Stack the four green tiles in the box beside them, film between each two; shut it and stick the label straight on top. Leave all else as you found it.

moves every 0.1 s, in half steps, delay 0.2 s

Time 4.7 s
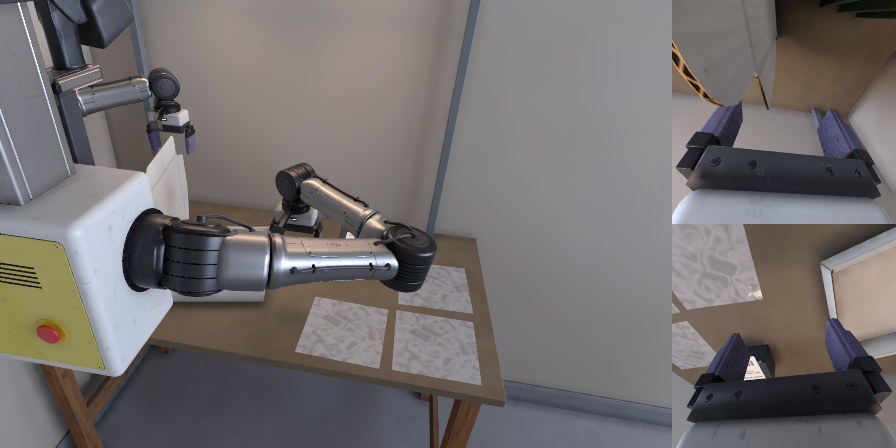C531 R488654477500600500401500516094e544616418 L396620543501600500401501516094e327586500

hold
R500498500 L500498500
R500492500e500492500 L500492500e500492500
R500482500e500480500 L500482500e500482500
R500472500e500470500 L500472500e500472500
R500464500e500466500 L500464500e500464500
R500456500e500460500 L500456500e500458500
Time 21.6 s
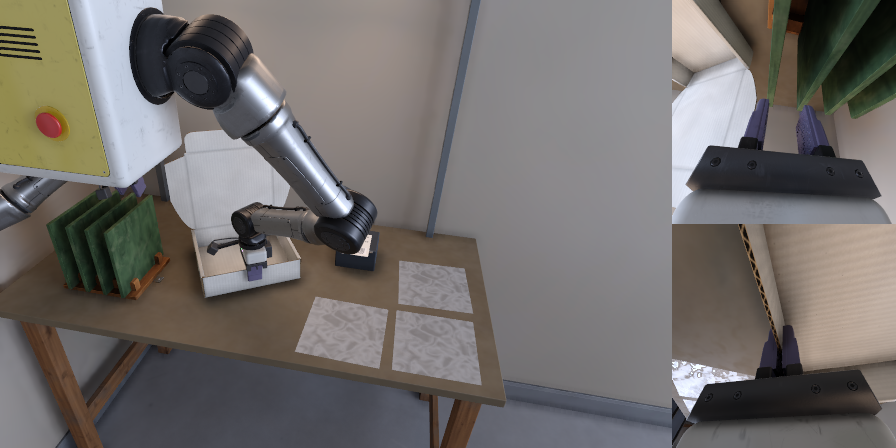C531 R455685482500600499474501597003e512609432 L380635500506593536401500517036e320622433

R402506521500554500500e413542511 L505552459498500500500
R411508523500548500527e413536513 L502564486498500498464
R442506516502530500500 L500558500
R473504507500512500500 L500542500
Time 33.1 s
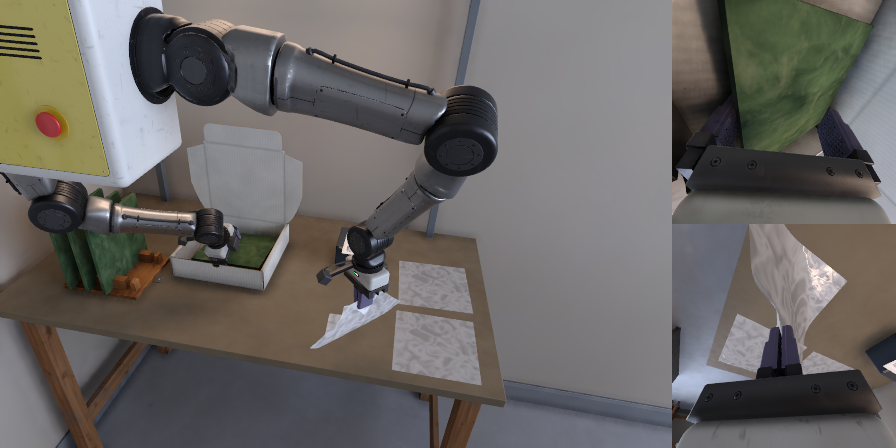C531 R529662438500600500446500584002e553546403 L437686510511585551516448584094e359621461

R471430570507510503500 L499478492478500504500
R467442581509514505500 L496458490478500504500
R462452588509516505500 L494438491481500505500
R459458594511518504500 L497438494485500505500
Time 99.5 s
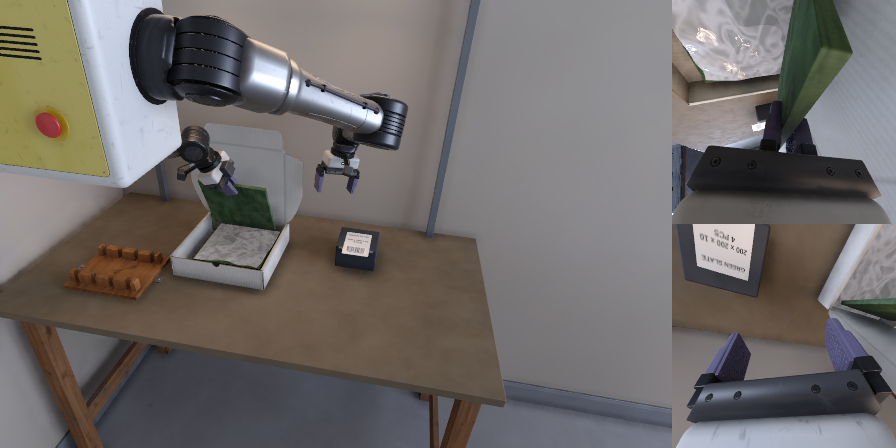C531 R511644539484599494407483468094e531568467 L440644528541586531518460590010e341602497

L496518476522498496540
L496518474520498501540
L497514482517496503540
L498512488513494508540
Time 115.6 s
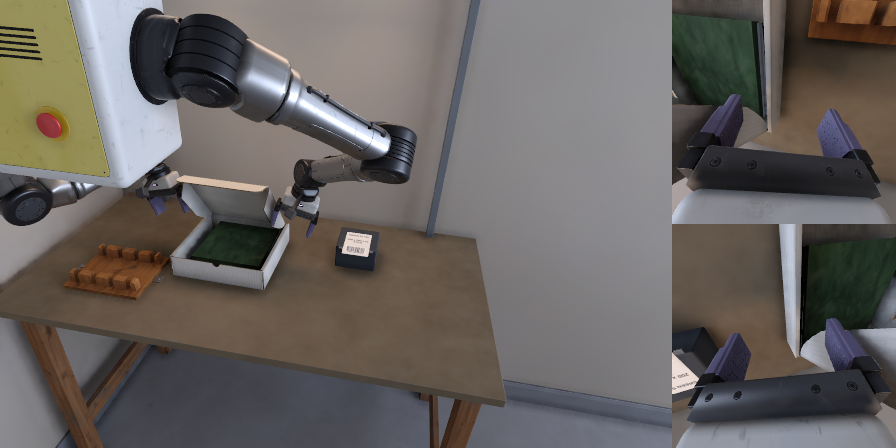C531 R481664509470595503405470509093e535579450 L395664526529595491409530527093e334620463

R494556477 L496558476
R497550484 L497550484
R498540490 L500538490
R497524494 L501520496
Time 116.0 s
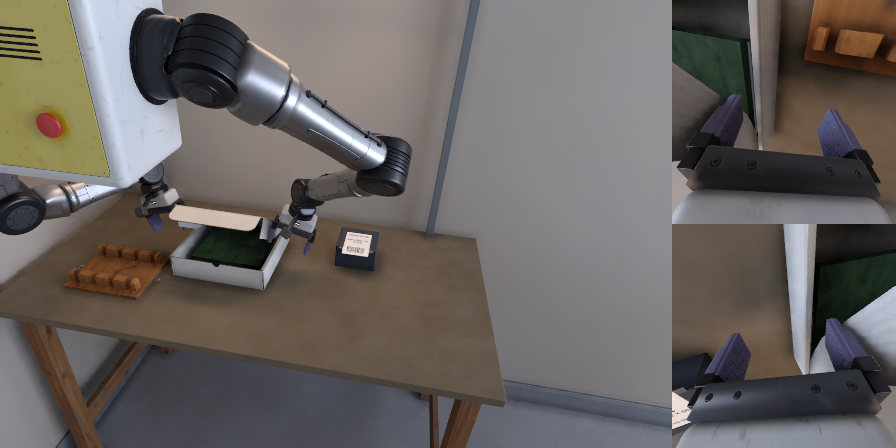C531 R480675504469595504405469510094e532584447 L394675521530595492409531526093e334622458

R498512498 L502508498
hold
hold
hold
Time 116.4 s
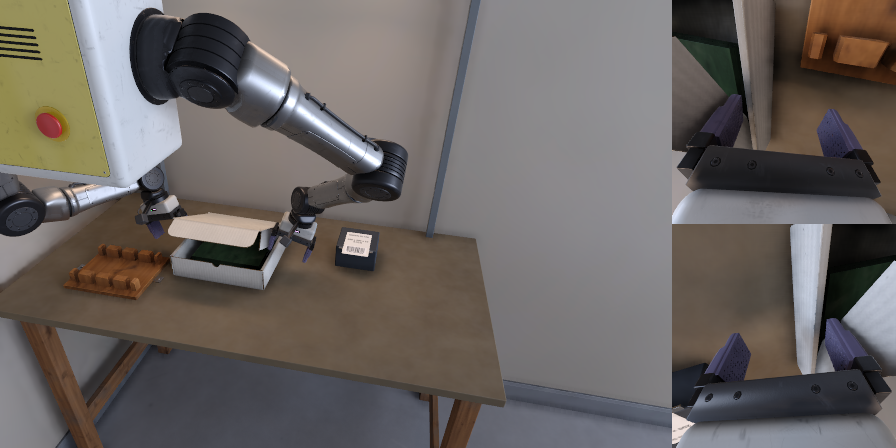C531 R480678504469595504405469510094e531586447 L394678520530595492409531526093e334622458

L498498500
L492492501
L482474503
L476454504500502500482
L478440502502508502500
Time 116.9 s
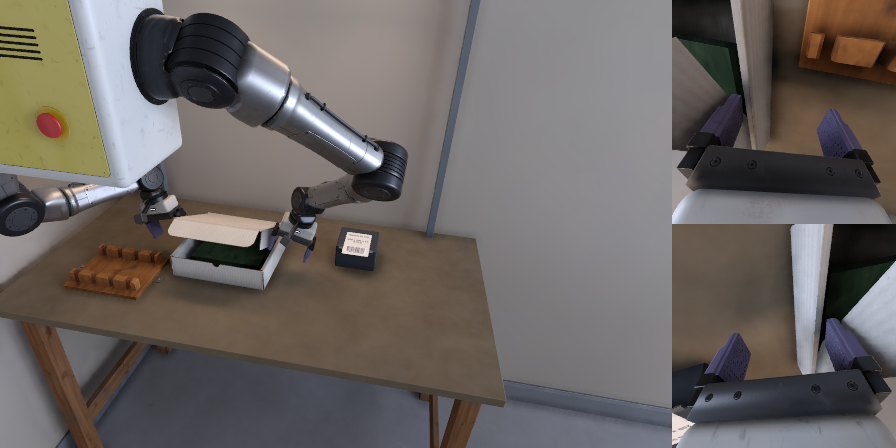C531 R480678504469595504406469510094e531586447 L393677520530595492408531526093e332622458

L485434494505516503500
L495436483509524507500
L500440478512530508500
L506442475512534508500
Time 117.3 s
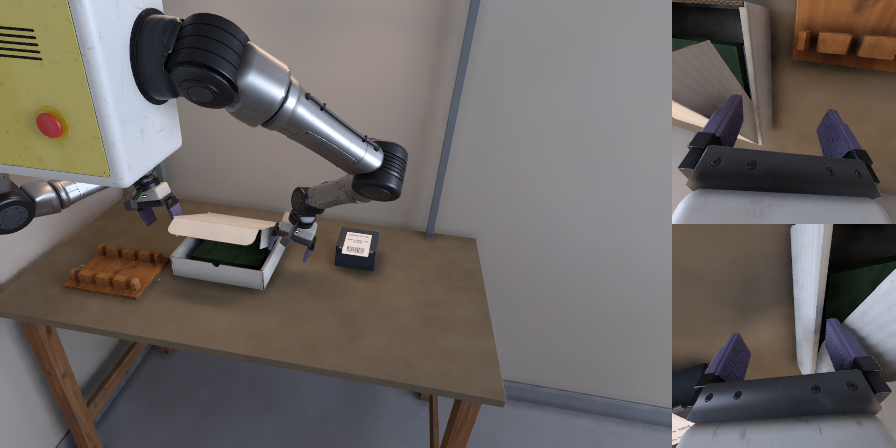C531 R480678504469595504406469510094e531586447 L389666520528596492410529532088e328621458

L506442475512534508500
L506444473511534506500
L506444473511534506500
L508446474513534508500
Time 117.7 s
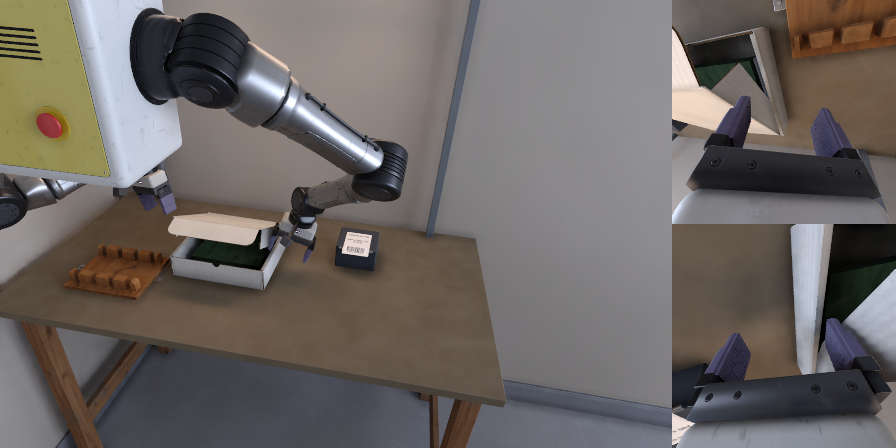C531 R480678504469595504406469510094e531586447 L390653515521598495419520554075e323619460

L512448476513534508500
L518458475512534508500
L528466475512534508500
L538480475512534508500
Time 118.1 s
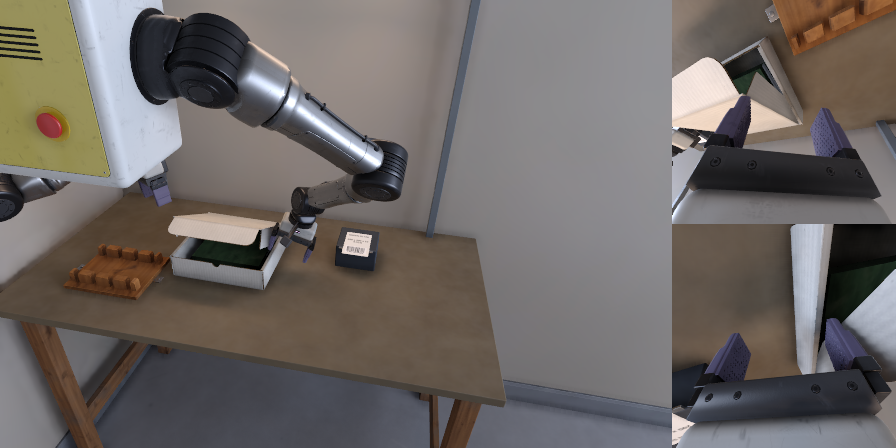C531 R480678504469595504405469510094e531586447 L393640509514599501436509577075e321617466

L549488476512534508500
L555498475512534508500
L559502476513534508500
L559504476513534508500
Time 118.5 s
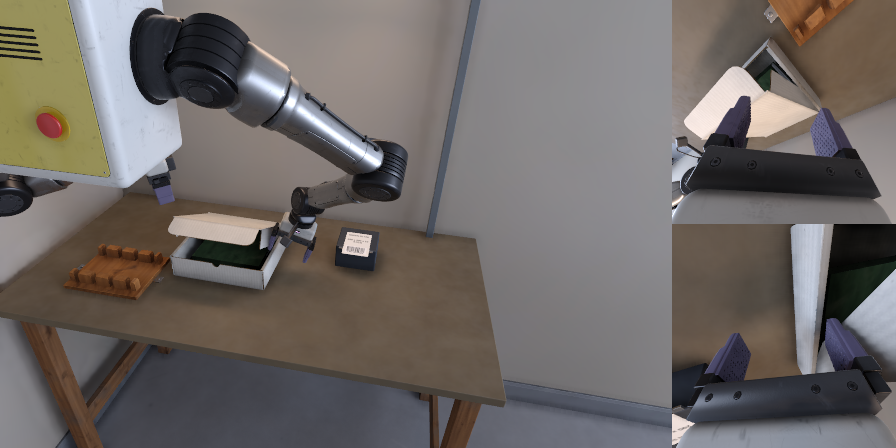C531 R480678504469595504405469510094e531586447 L400636504510599506455499589075e325616470

L559502476511534506500
L559504476511534506500
L559502476513534508500
L561502476513532508500
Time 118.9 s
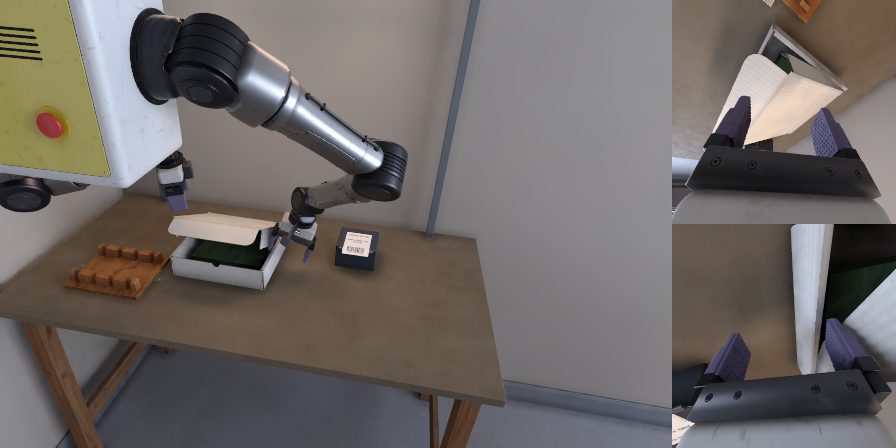C531 R480678504469595504405469510094e531586447 L413637499506599513479489597075e334616474

L559502478512532508500
L553504479509530507500
L544502482509526505500
L531502489507518503500
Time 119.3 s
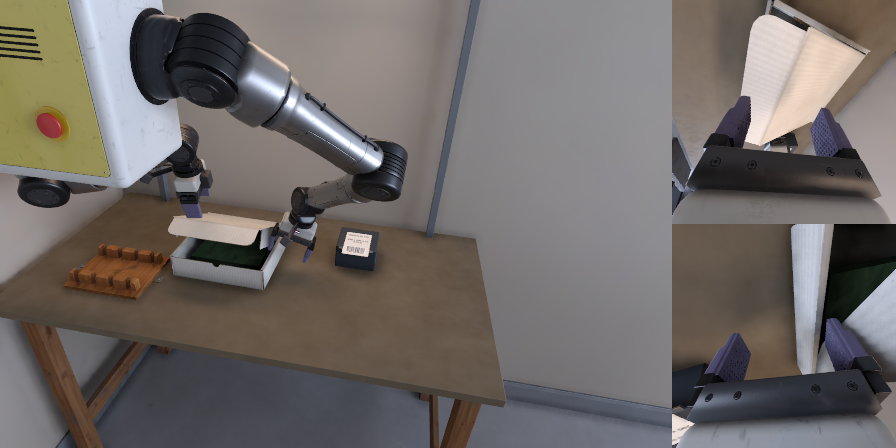C531 R480678504469595504405469510094e531586447 L426638494505598521504479598075e345615479

L517502493504510501500
L508500497
L502500498500502500500
L500500500
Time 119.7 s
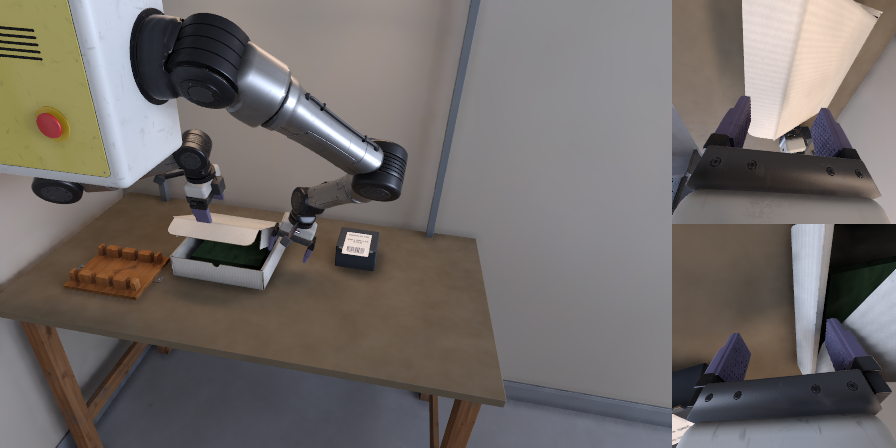C531 R480678504469595504405469510094e531586447 L433638491505597526518474595075e351614480

L498500500
hold
hold
L498500500
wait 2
L499508504
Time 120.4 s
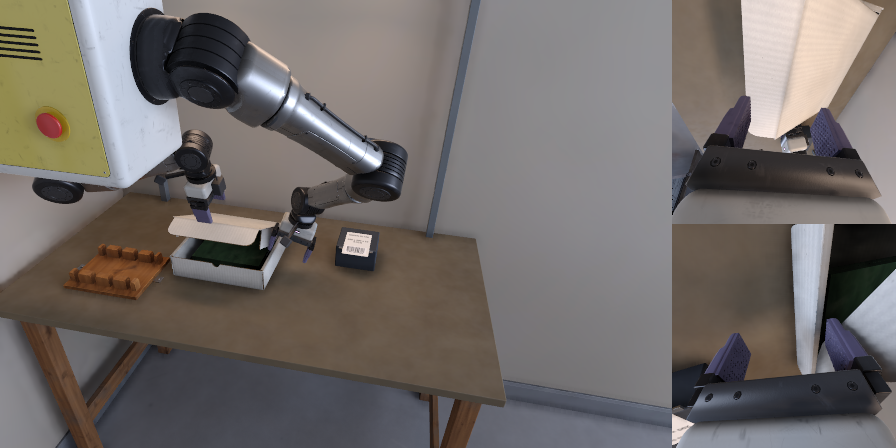C531 R480678504469595504405469510094e531586447 L433638491505597525519474595075e351613481

L500518510
L501534516
L502546522
L501552518
L502550510
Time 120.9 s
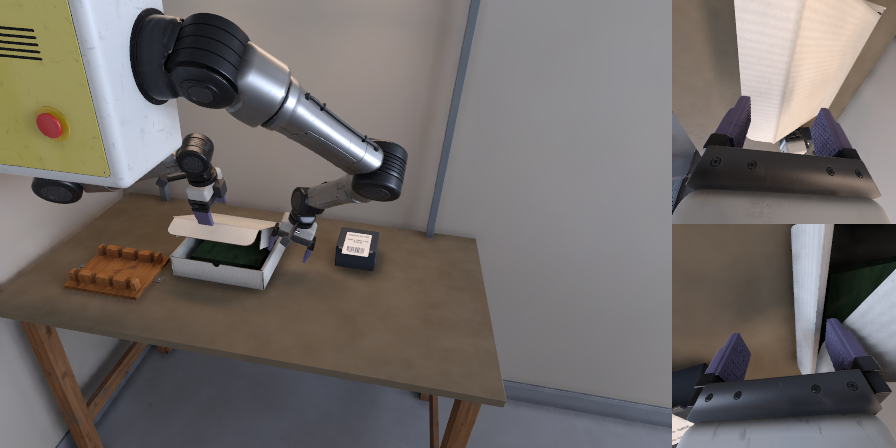C531 R480678504469595504405469510094e531586447 L434643494505597525519474595075e350614480

L501546504
R498500500 L501542504
R504494499 L499540508
R512486500 L500536512
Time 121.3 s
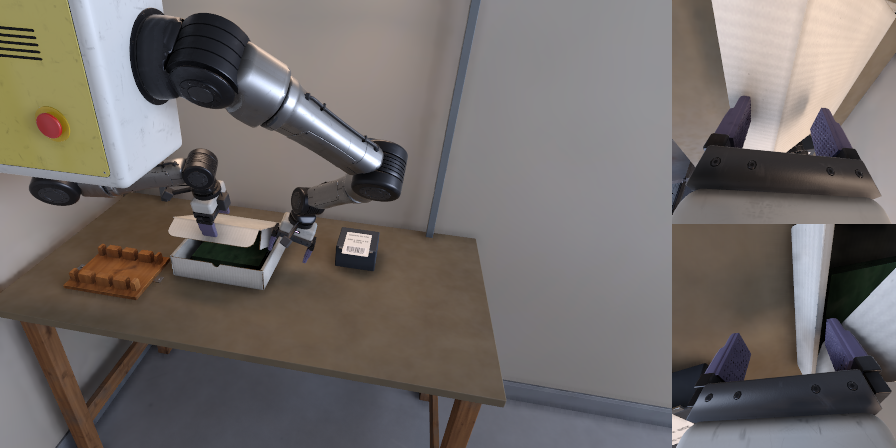C531 R480678504470595503405469510093e531586447 L434652496505597525519474595075e350614479

R522468498 L503530516
R526452500502498500460e531462489 L503526518
R534454496505494493460 L503526518
R534464496508488488460 L503526516
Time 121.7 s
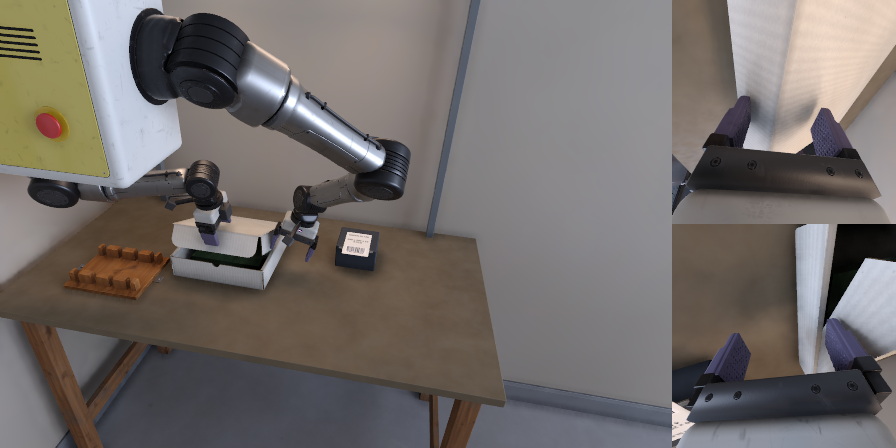C531 R483674503470595503405469510094e535581446 L434660497505597525519475595076e351615478

R529482493513480484500 L500526512
R530494495517476479460 L501526508
R530500495516476477463 L501526504
R530502495516476477500 L500526500
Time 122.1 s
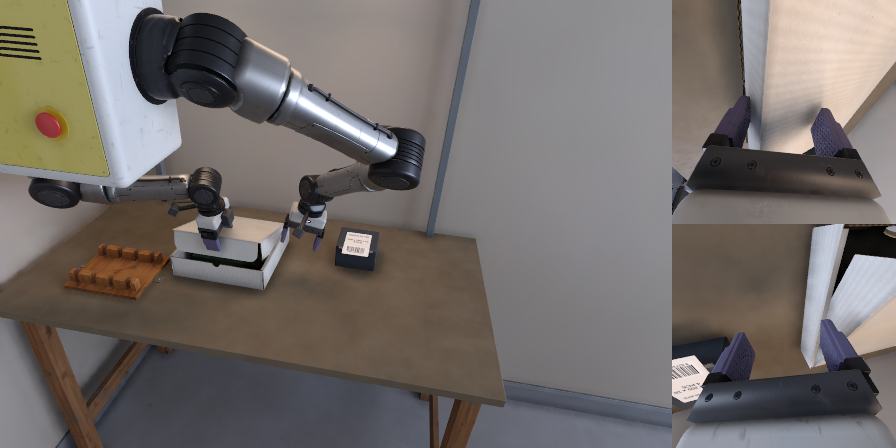C531 R489668502477597507403476500077e539577443 L435665499505597524519475595076e351615478

R531502493516476477500 L500524498
R529502493516474477500 L497522492
R530500495518474477500 L495516485
R530500495518476477500 L494514475
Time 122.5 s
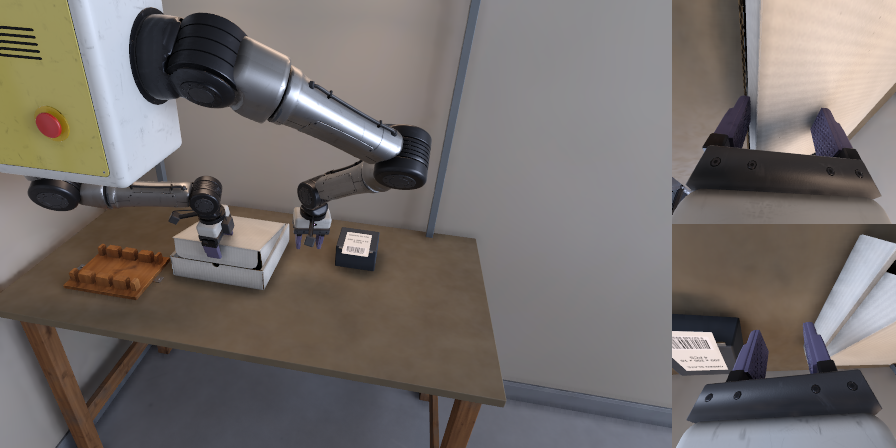C531 R495668500491598516402494480041e541575440 L434671498505597525519475595076e352616476

R527502489516476477500 L496518474
R527502489516476477500 L497522482
R529500493516476477500 L499526492
R527500493516476477500 L499526496
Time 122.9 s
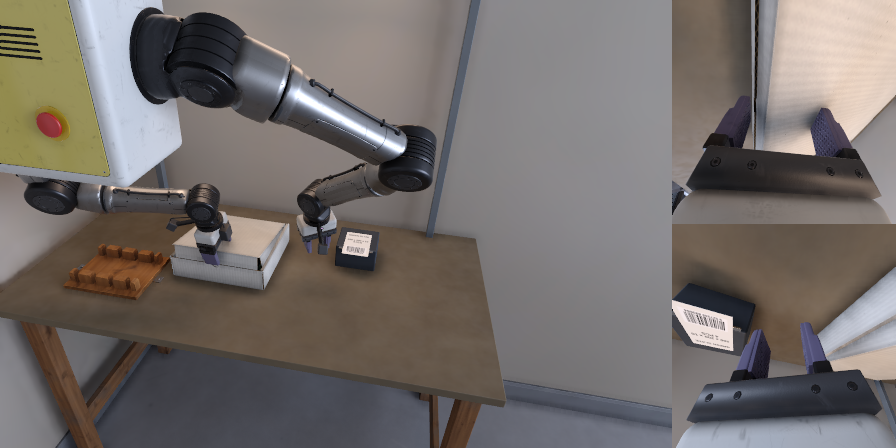C531 R501668499503596528408514463040e542574437 L433674495505596526519473595076e351617473

R527500491518476477500 L500526498
R527498491518476477500 L500520498
R527500491516474477500 L499498496
R527500493516474477500 L499470494
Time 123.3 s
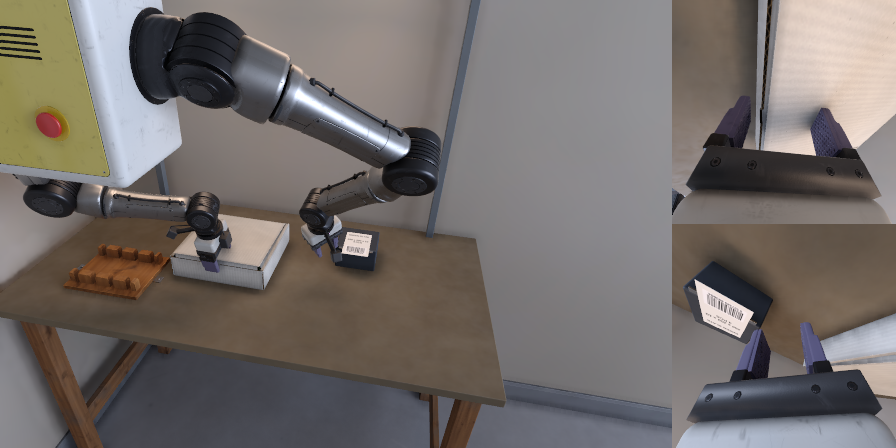C531 R508668497514589543422537449040e544574431 L433680494505596526519474595075e352618472

R527500493516476477500 L499444492
R527498493518476477500 L498430490e489492516
R525498494518476477500 L498436490
R525498494516476477500 L499452492
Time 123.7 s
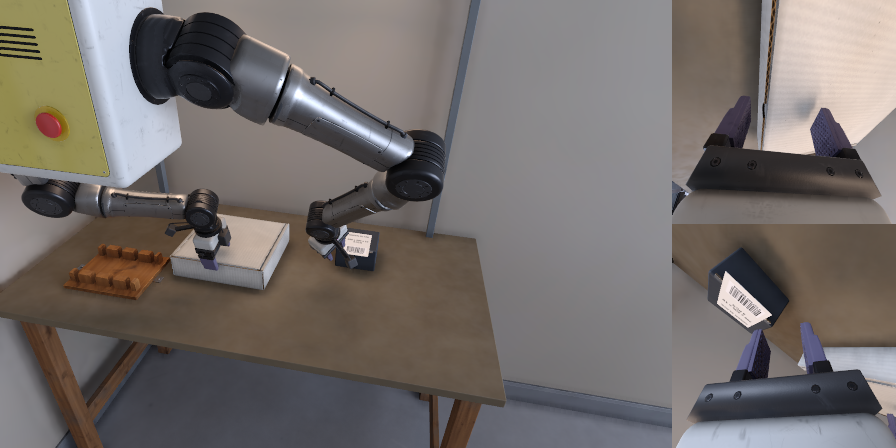C531 R514668496519580557440555442040e545574426 L433672492506597525519474595075e349617473

R527498493516476477500e504496487 L499474494
R527498493518474477500 L500488498
R525498494519474479500
R523498492517476479500
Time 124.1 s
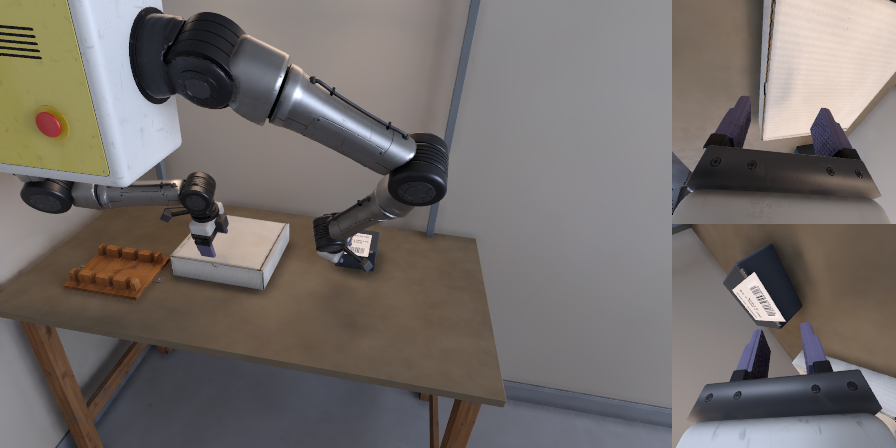C531 R519668494521570568459569441040e545573424 L433663491505597525519474595075e349617474

R521498492515478479500
R519498495513482482500
R513498496510488488500
R508498497507492493500
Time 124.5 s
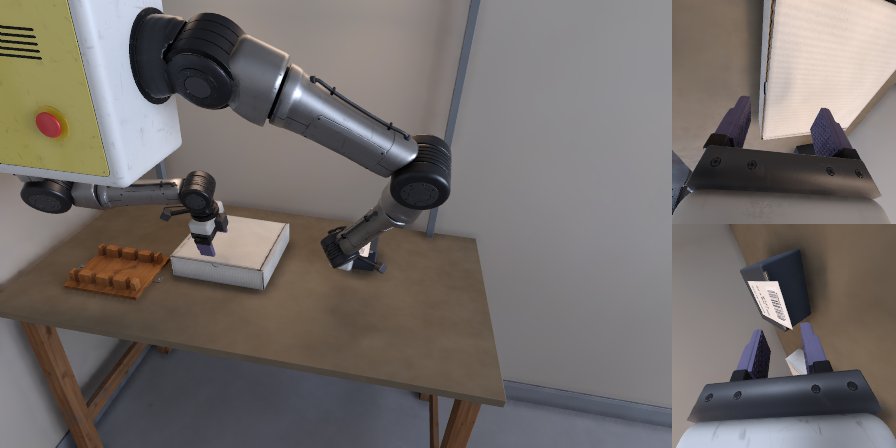C531 R524667493517557580484582445040e545573420 L433663491505597525519474595075e349617474

hold
hold
hold
hold
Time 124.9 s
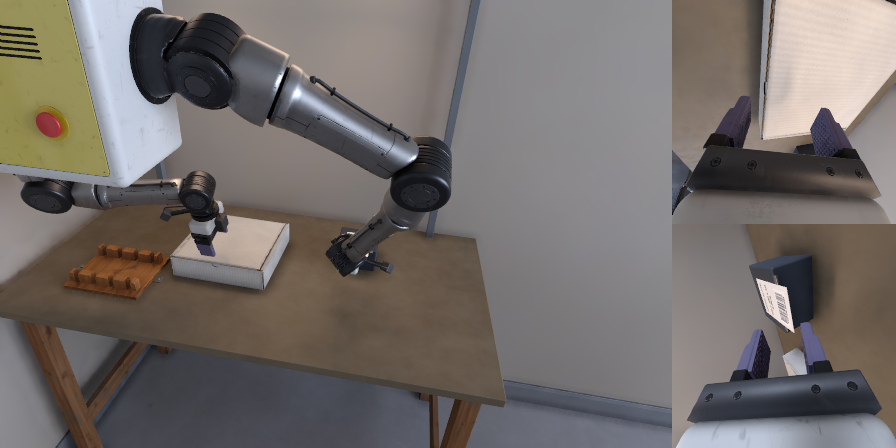C531 R526667492516553584490585448040e545574419 L433663491505597525519474595075e349617474

hold
L502500500
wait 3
R501508506 L493498507500496500500
R504516513 L486498514500488498519
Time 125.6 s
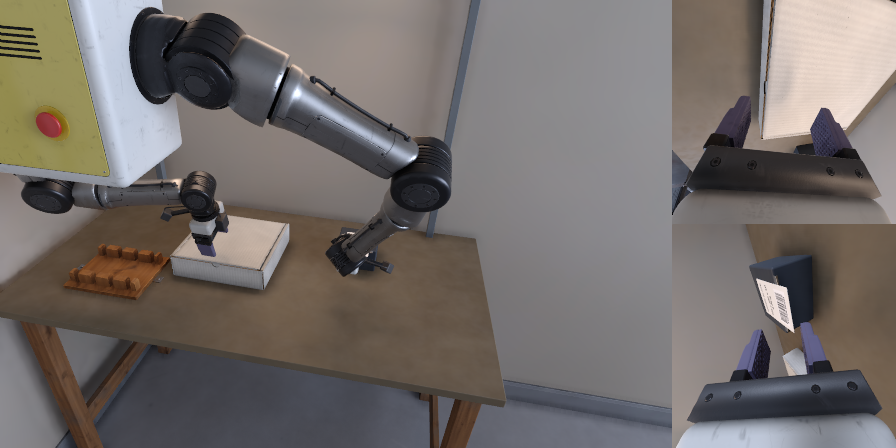C531 R526667492516553583490585448040e545574419 L433663491505597525519474595075e349617474

R506526525500498500500 L472496527499480494500
R508532535 L461496535499472492500
R509528541 L453494544498466490500
R507516541 L451494547498464490500
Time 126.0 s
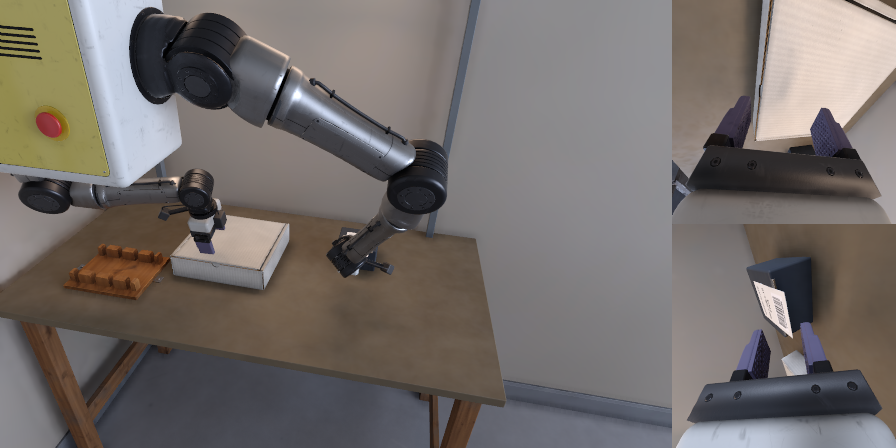C531 R527671496515553584491585448040e543578422 L429662495505597525508474596075e344617474

R508506535 L451494547500464490500
R504502526500500500460 L453494544500464490500
R502500512 L451494545498464490500
R501500504 L451494547498464490500
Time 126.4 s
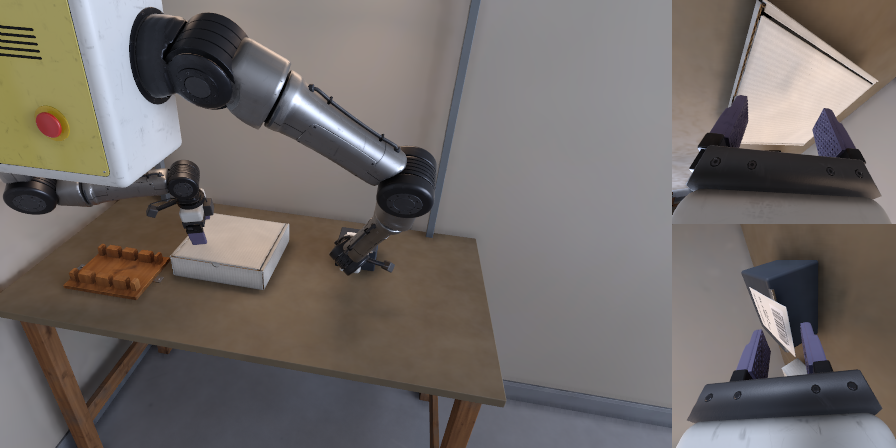C531 R528674503515553584491585448040e541581426 L420661503506596526484475596086e338617473

R500498500 L451494547498464490500
R500498500 L453494544498464490500
R501496504 L451492547500464490500
L451492549500464490500
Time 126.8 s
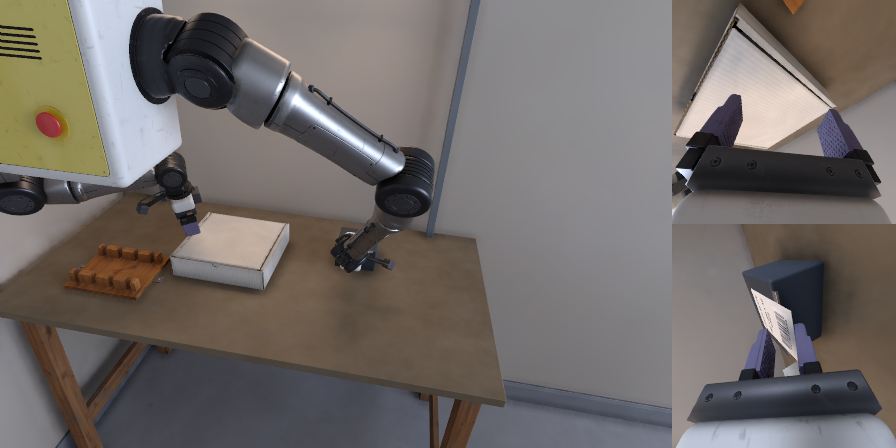C531 R528674505515553584491585448023e540581426 L410660513506596526458479588094e331617471

R502496510 L451492549498464490500
L451494549498464490500
R501504508 L451494549498464490500
L453494546500464490500
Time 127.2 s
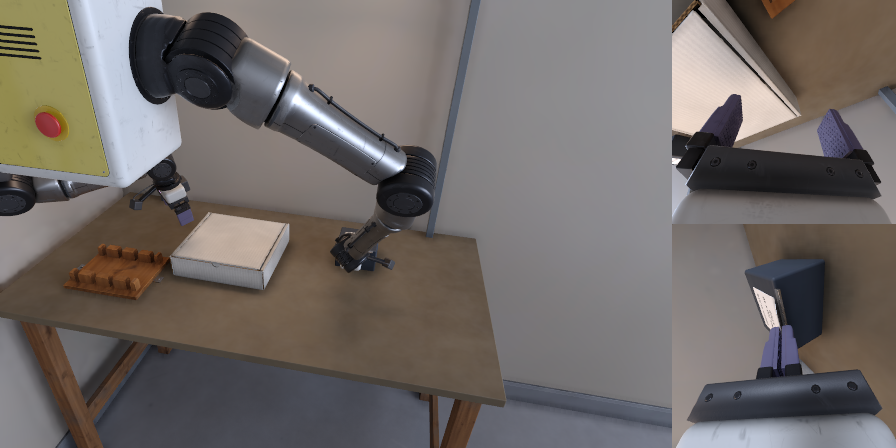C531 R528673504515552584491585449001e541580426 L398658523506596527432484571094e325616470

R501504506496500501500 L456492542501468492500
R501502508492502501500 L463494535499474494500e487494504
R502492514482502503500 L474496527499482496500
R503480520472500505500 L485496517500488498500
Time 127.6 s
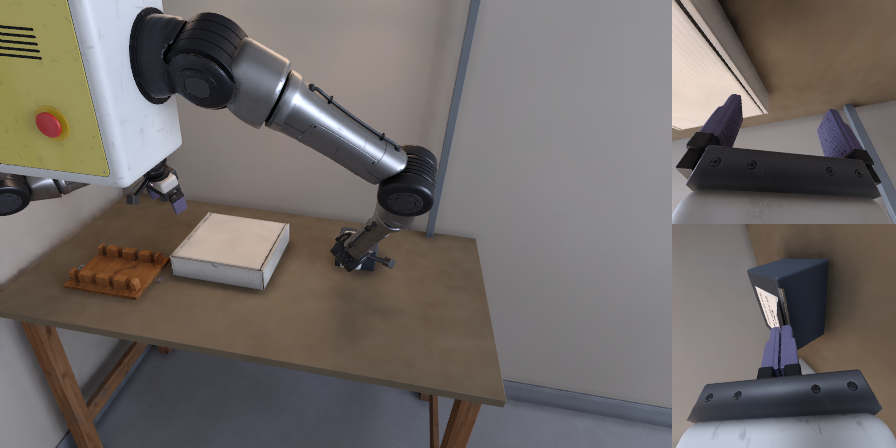C531 R528672505515552584491585449000e541580426 L390657532506596528417489554094e322616469

R507466527470500505500 L493498509
R505458528472500505500
R504450522478500504500
R503444520482500503500e520440523
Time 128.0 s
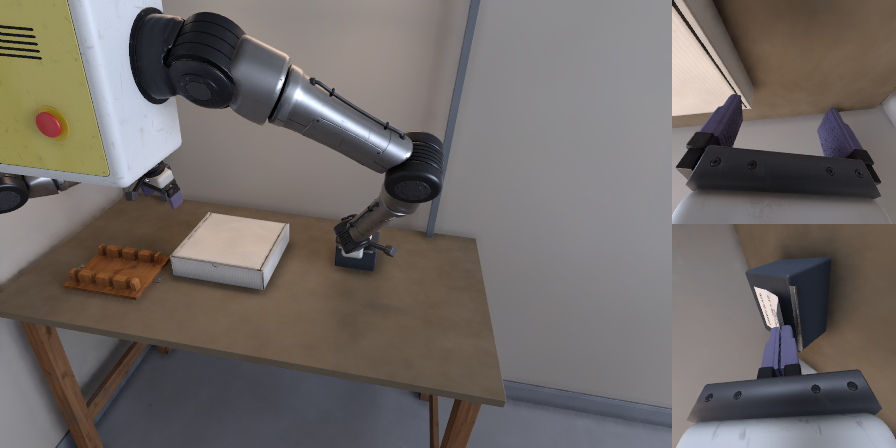C531 R529667509513567573488574434000e546570430 L386657536505596528412491546094e321615470

R503434516488500502500e521438515
R502426510492500503500
R500432500494500503500
R499444494
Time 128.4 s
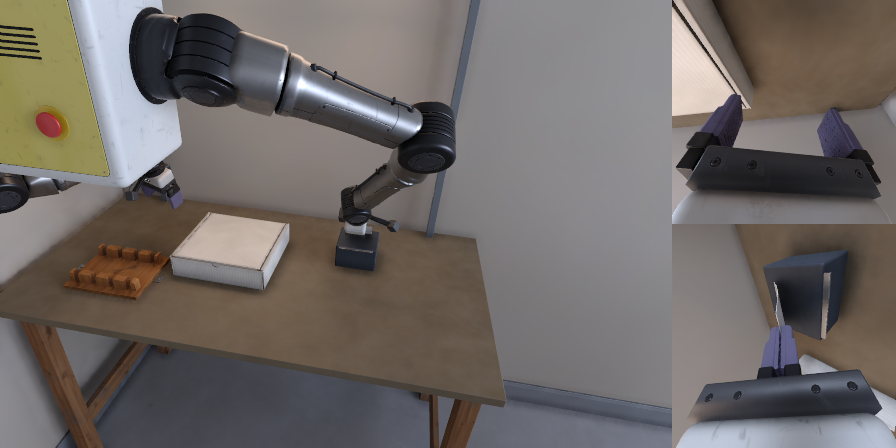C531 R530654512512575565487566426000e550558433 L386657536505596528412491546094e321615470

R499468496
hold
R500500500
hold
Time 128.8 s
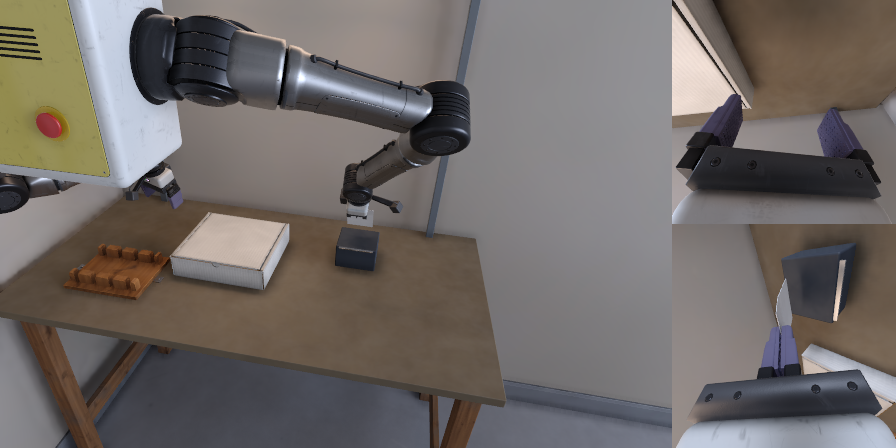C531 R530645512511577563486564425000e552553430 L386657536505596528412491546094e321615470

R498500502
R486500502
R468502503
R438504504
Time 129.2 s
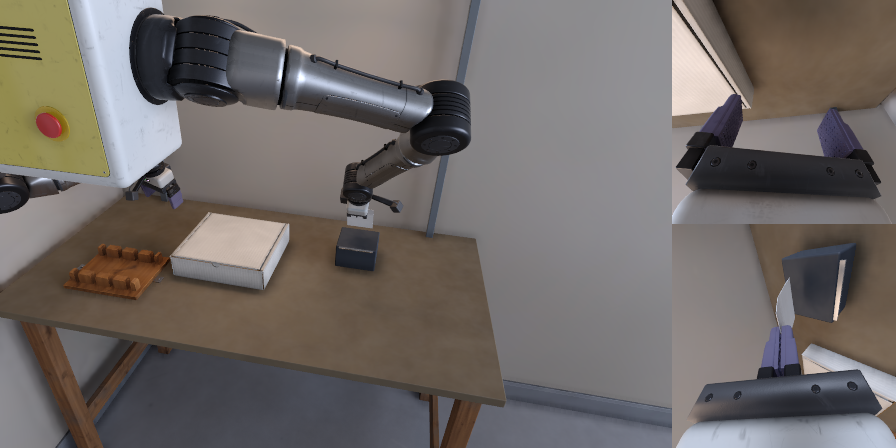C531 R529645512511577563486564425000e552553431 L386657535505596528412491546094e321615470

R414506506
R398506509500502500500
R392506510e474536553
R392508510e469538558
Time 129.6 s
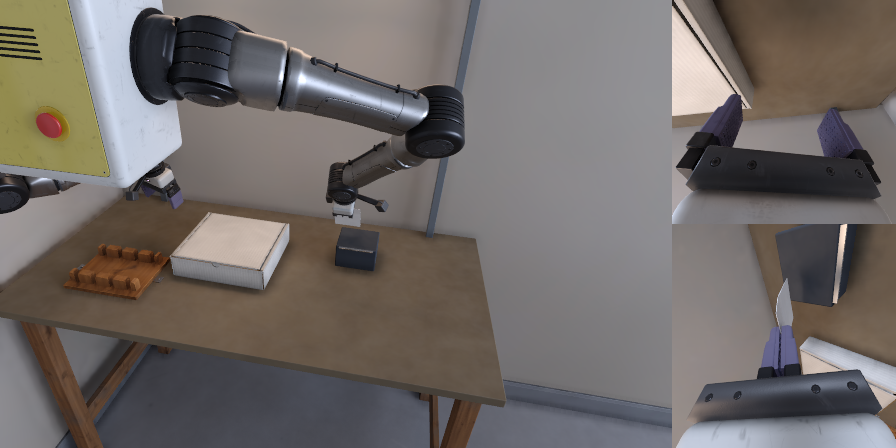C531 R518645513511577563487564425000e550556434 L386657535505596528412491546094e321615470

R392506510e465540559
R390508508
R390508508
R390506508
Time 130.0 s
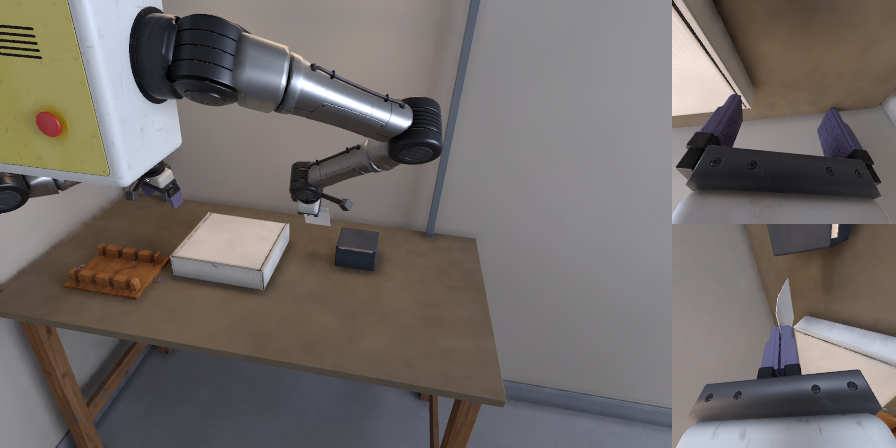C531 R492647515512577563486564425000e542567449 L386657536505596528412491546094e321615470

R392506508e441548559
R392506510e435546560
R392508510e428546557
R392508508500502500500e423546551
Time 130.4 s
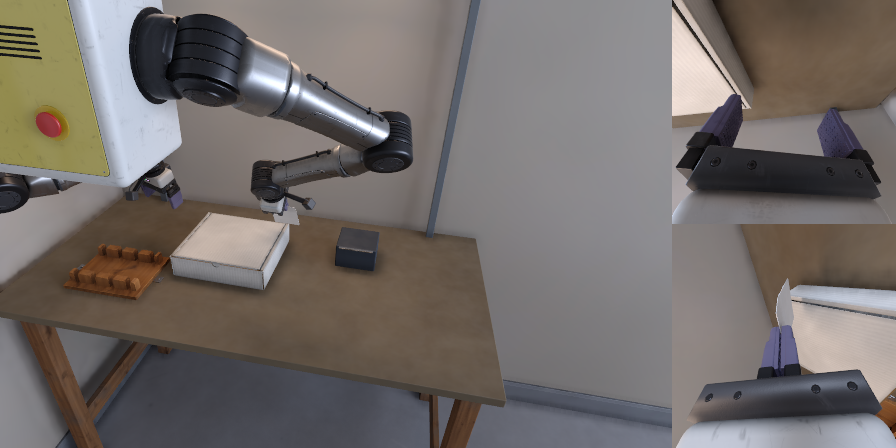C531 R469648517512577563486564425000e529578461 L386657535505596528412491546094e321615470

R396508507e421544548
R408512507e427538539
R428520506
R456530503
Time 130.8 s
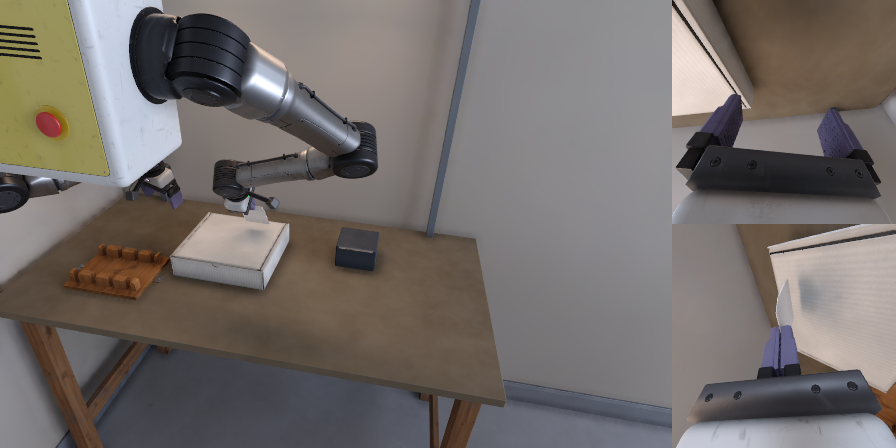C531 R449650518512576563485564425000e517585469 L386657536505596528412491546094e321615470

R482536499
R494536489504500499500
R497532480506500499500
R496530474508500499500
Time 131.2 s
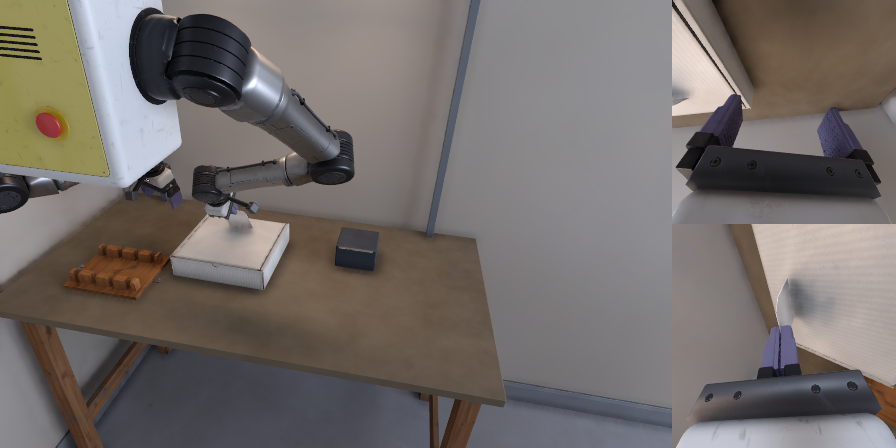C531 R439656519513576563485565425000e506592471 L386657536505596528412491546094e321615470

R496528474508500499500
R496530476508500499500
R496532478508500499500
R497534482508500499500e486516490
